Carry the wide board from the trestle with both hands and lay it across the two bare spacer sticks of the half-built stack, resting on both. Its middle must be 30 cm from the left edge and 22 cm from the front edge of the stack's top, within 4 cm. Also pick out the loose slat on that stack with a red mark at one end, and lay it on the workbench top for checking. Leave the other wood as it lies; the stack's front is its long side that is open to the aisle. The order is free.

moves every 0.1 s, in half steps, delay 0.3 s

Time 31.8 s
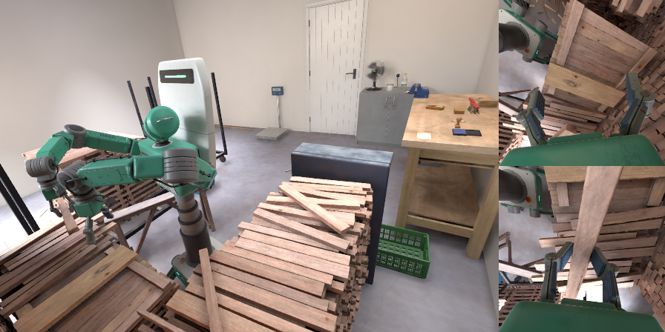C526 R290636466500600500425500434030e271576549 L360629419500600500508500400116e445573415

hold
B499500500
B496500501
B491501503
B486501504
B481502506
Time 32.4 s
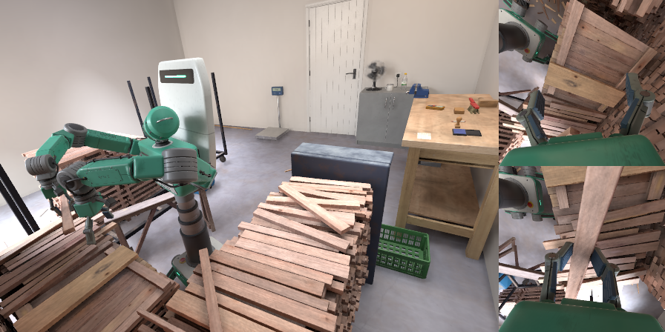C526 R291635466500600500422500438030e272576549 L360630419500600500508500400116e445573415

B477502507
B473503508
B470503508
B465501509
B459500511
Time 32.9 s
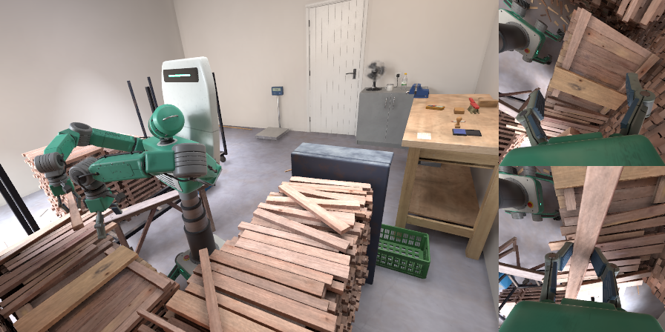C526 R297635471501600500423500436030e278576553 L367629426500600500509500400116e454573422

B455499512
B452500513
B449501513
B446502514
B441502517
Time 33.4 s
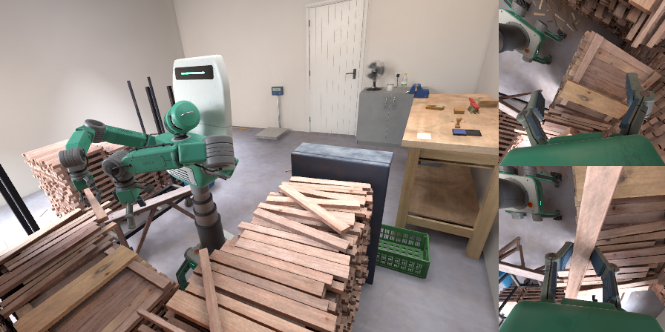C526 R317635480500600500426500433030e293575562 L388629437500600500513500401116e474573438

B437502519
B436503518
B434504517
B433503517
B432502518
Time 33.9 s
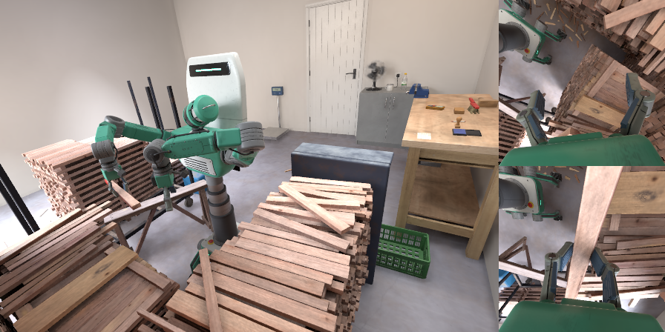C526 R337636495501600500429501430030e314576577 L411630456501600500518500402116e502574464

B429502520
B428502520
B426504521
B426505521
B425503521
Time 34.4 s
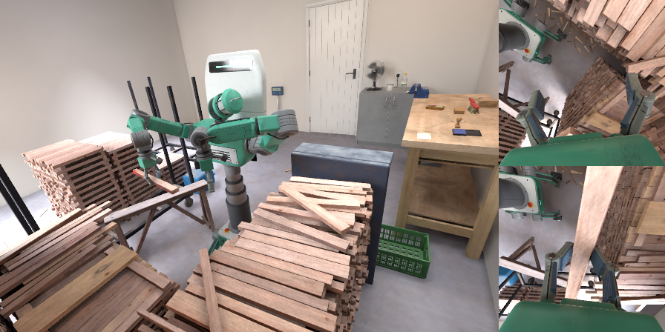C526 R373635520500600500435500424030e339576598 L449629486500600500526500403116e533573497

B424502521
B425502520
B426501520
B425501520
B426502520
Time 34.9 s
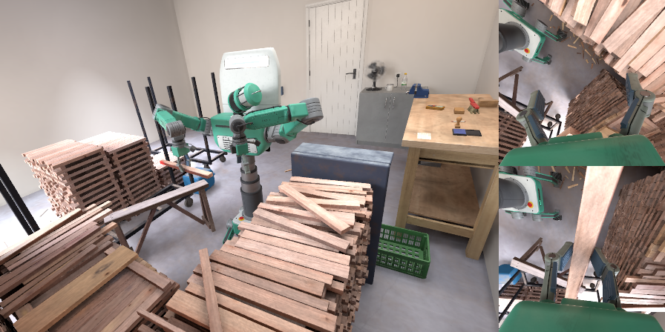C526 R406635546500600500441500419030e365576621 L484630519499600500533500406116e567573537

B429503519
R502494504 B431502519
B433502518
B435502518
B437503517
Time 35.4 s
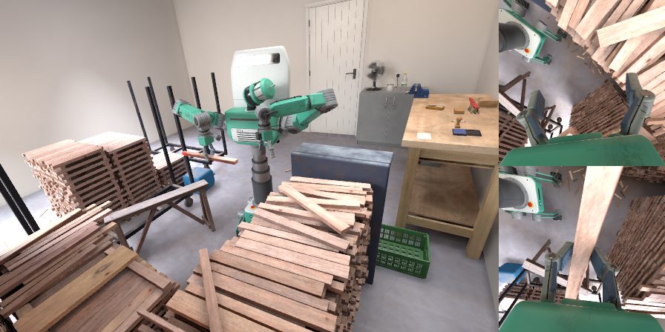C526 R433635576500600500447500415030e387576648 L514629555500600500540500409116e595573579

B440502516
B443502516
B446502515
B448502514
B452502513
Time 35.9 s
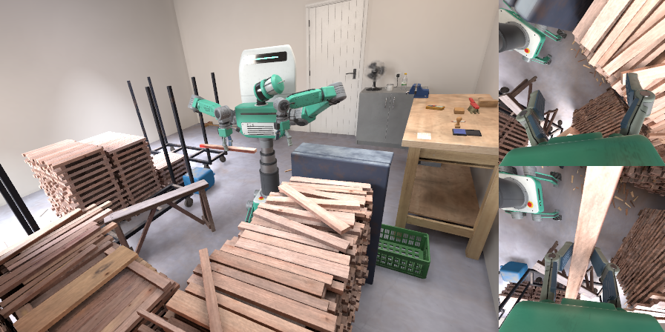C526 R457635603500600500453500412030e406576672 L539629587500600500546500411116e618573617

B456502512
B461502511
B464501510
B468501509
B473501507
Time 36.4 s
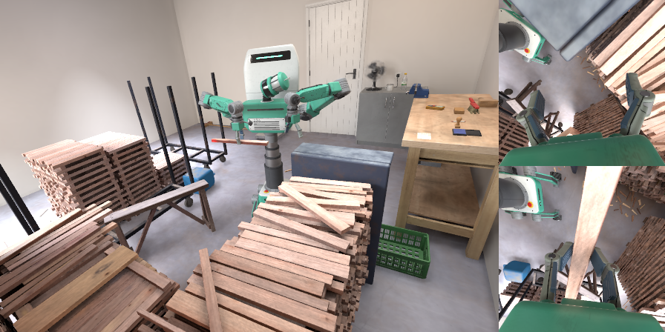C526 R474635625500600500458500409030e419576691 L556629614500600500551500414116e634573647

B478501506
B482501505
B486501504
B491501503
hold
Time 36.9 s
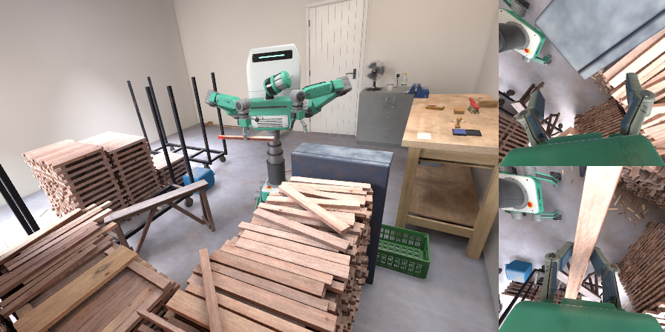C526 R483635639500600500461500408030e427576703 L566629630500600500554500416116e643573666

B499502502
B501506507
B502512513
B502519520
B502526527
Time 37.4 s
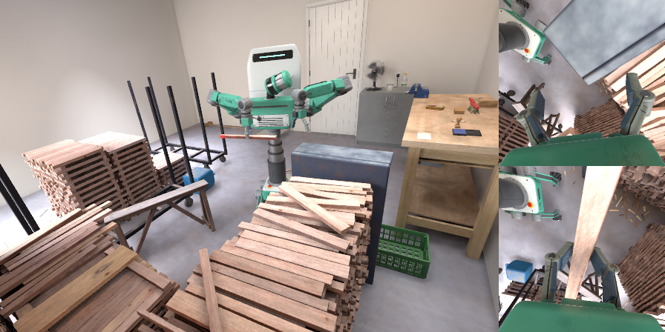C526 R486635642500600500461500408030e429576706 L569629634500600500555500416116e646573671

B503532533
B504536538
B504541544
B504546550
B504550555
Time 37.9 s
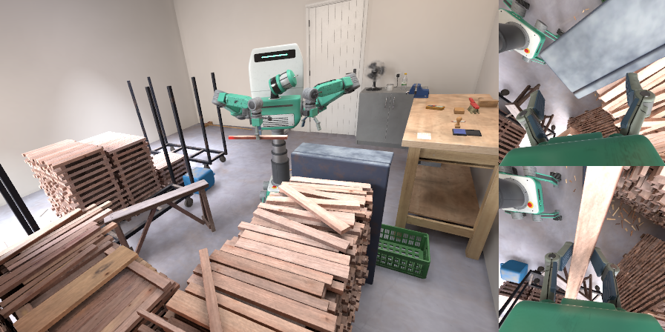C526 R502635636501600500468500405030e446576693 L586629634500600500561500420116e664573677

B504555560
B504559564
B504563567
B504566570
B504568573
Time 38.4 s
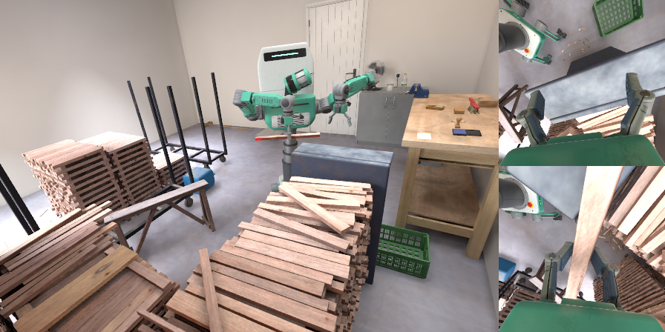C526 R556635623501600500489500401030e485576668 L638629639500600500576500435116e703573696

B504570576
B504571578
B504572578
B503574579
B503574579
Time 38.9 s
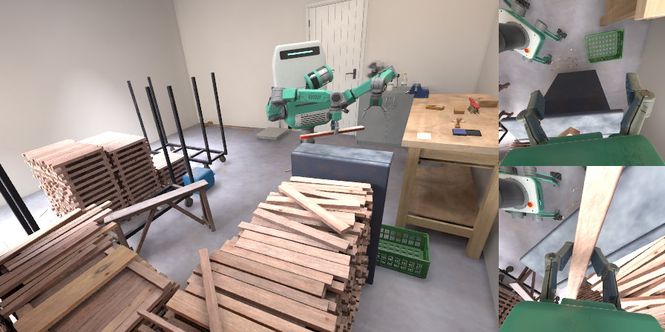C526 R628635624500600501516500401030e547576649 L702630661500600500591500458116e749573733

B504573578
B504571577
B504569576
B504568573
B504565570
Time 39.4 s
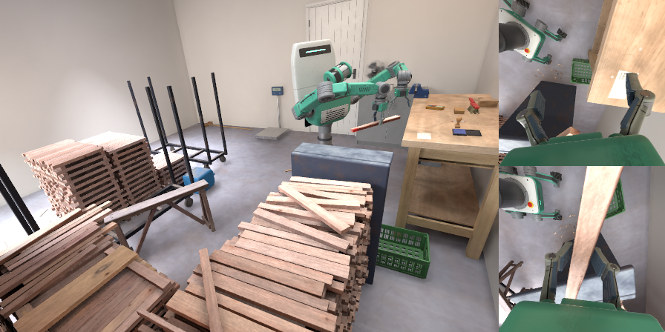C526 R703635647500600500544500410030e618576647 L763630705500600500599500486116e786573787

B504562567
B504558564
B504555559
B503551554
B503546550
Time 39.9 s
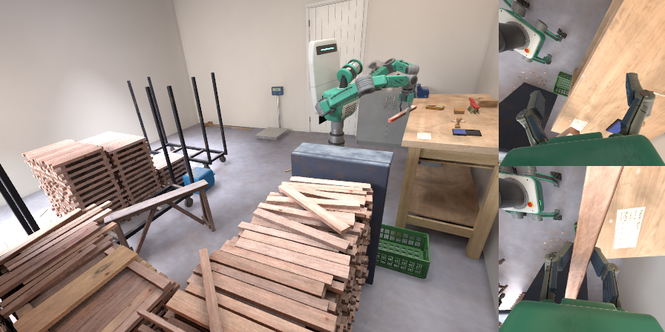C526 R758635683500600500565500424030e680576663 L802630754500600499599500511116e804573844

B503541545
B504535538
B503529532
B502524526
B502519520
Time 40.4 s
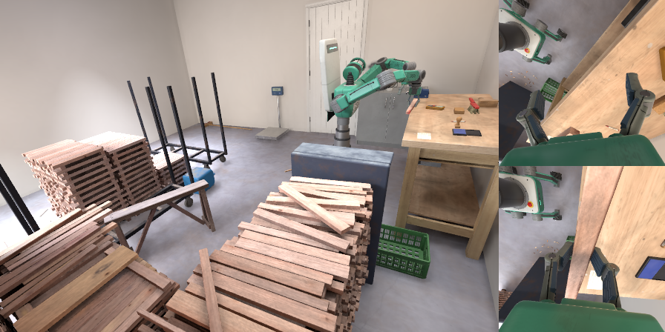C526 R798635727500600500581500441030e722576686 L825630805500600499594500533116e807573888

B502512514
B501506507
hold
hold
hold
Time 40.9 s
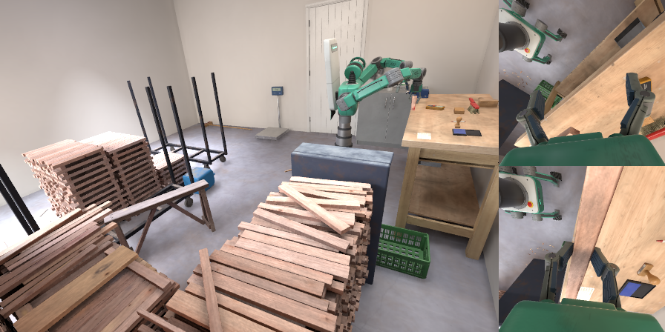C526 R811635746500600500585500448030e739576699 L831630826500600499591500541116e806573907

hold
hold
R507508498
R517524488
R529544477
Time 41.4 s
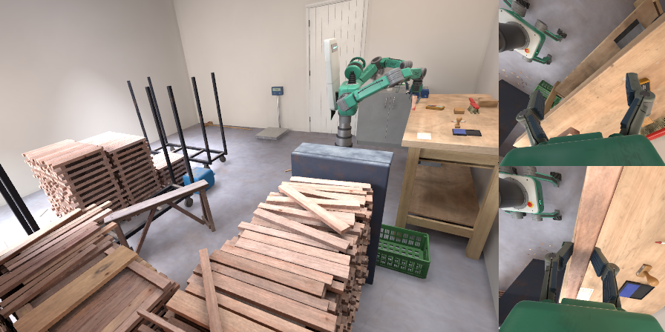C526 R812635746500600501586500449030e740576699 L831629827500600500591500542116e806573908

R540556471500502500500
R544564469 L497496497
R544564469498502499500
R541564469
R539562472500502497500
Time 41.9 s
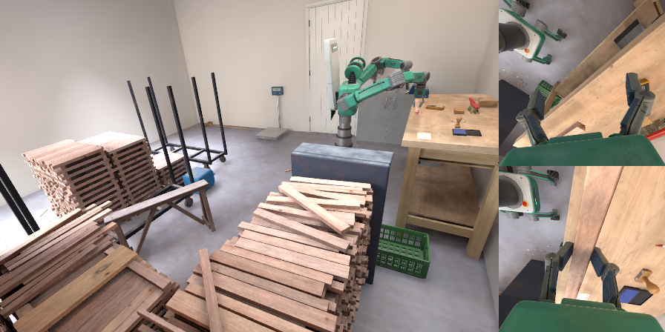C526 R817642743499600500586501448030e745582700 L832630828500600500591500542116e806573909

R528554479
R516544487
R505534494
R500528497
R496522499
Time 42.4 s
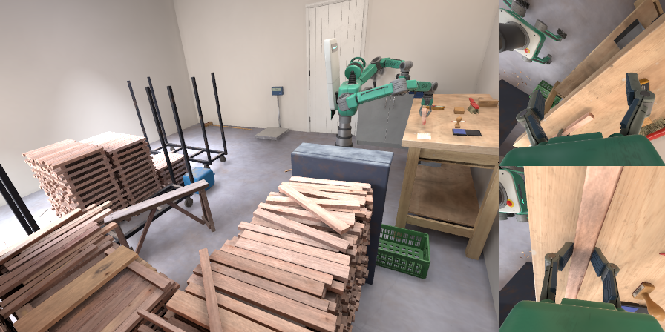C526 R829661735499600500585501447030e752594703 L832629828500600500591500542116e806573909

R496514499500500500525
hold
hold
hold
hold
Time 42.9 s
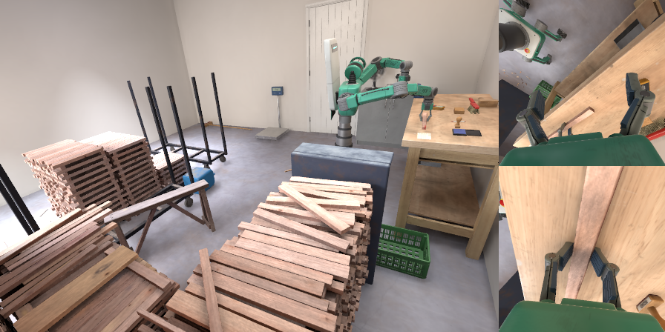C526 R831670734500600500585500447030e753599703 L832629828500600500591500542116e806573909

R497498500
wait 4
R497498497
R495498496
hold
hold
hold
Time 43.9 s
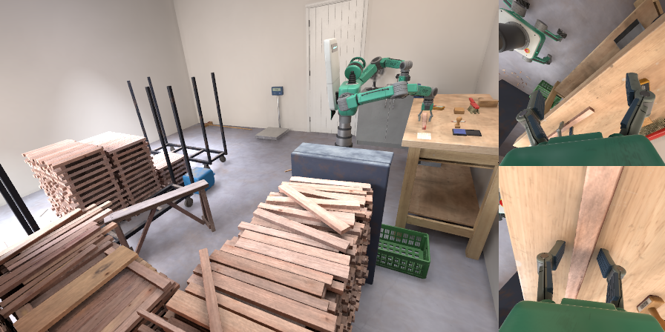C526 R831670734500600500585500447055e753599703 L832629828500600500591500542116e806573909

R497478500
R496456499500500500514
R488430505
R477412512500500500540
R466406519500500500540
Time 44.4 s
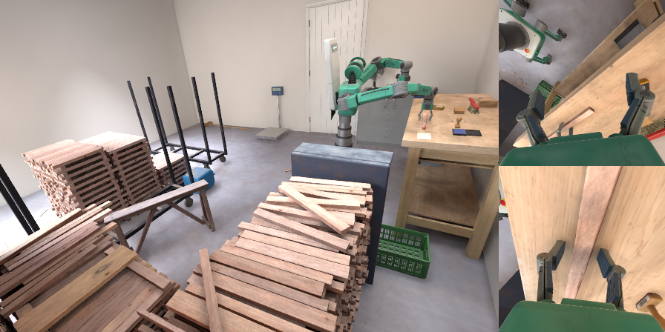C526 R831669734500600500585500447055e753598702 L832630828500600500591500542116e806573909

R458414525500500500540
R462432521500500500540
R473452514500500500522
R486476507
R494492501
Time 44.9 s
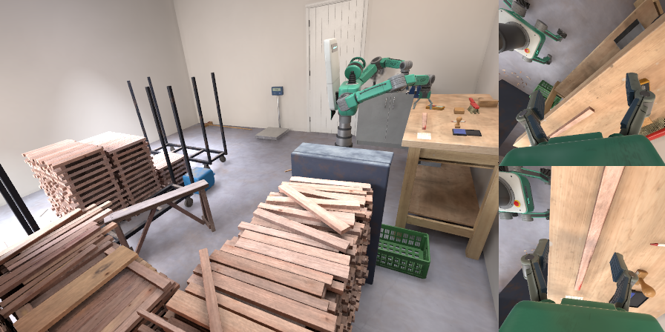C526 R824646739501600500585499447101e747586701 L832629828500600500591500542116e806573909

hold
hold
hold
hold
hold
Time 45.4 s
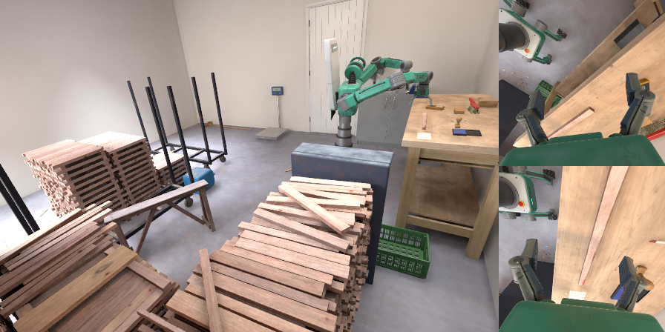C526 R821642740500600500585500447116e745582701 L832630828500600500591500542116e806573909

hold
hold
hold
hold
hold
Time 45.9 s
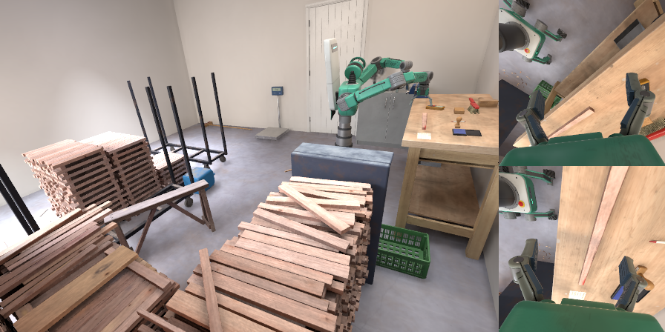C526 R821642740500600500585500447116e745582701 L832629828500600500591500542116e806573909

done
